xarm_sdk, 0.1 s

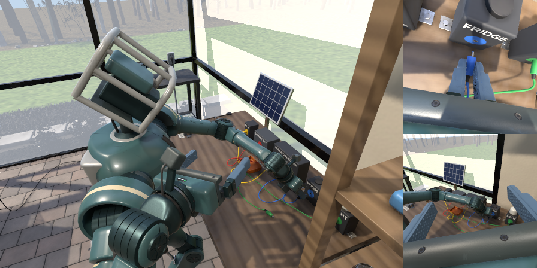R 273 -206 1283, 52 85 -7, 84 -50 18, 110. L 609 101 855, 58 1 -81, 33 -91 23, 12. Base. Camera 265 -578 1575, -4 85 -52, 100 1 -6
right.set_servo_cartesian([273.4, -205.9, 1283.4, 111.3, -78.9, 127.5])
right.set_gripper_position(850)
left.set_servo_cartesian([609.4, 101.3, 854.5, 164.1, -32.3, 28.8])
left.set_gripper_position(96)
base.move(0.0, 0.0, 0.0)

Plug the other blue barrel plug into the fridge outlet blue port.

left.set_servo_cartesian([614.0, 102.6, 855.3, 164.1, -32.3, 29.4])
left.set_gripper_position(0)
